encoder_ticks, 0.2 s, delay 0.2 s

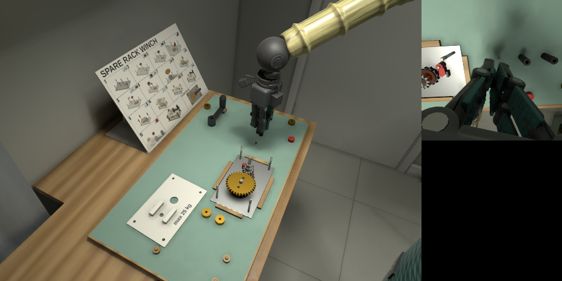R joints 141 34 37 115 -57 -60 56, 662 -176 123, 1 0 -100, -6 -100 0, 7. Torso joints 522. Camera 309 438 701, 49 -54 -69, -73 -69 2
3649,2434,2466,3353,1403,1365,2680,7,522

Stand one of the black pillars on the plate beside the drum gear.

3654,2402,2562,3395,1423,1330,2556,0,522
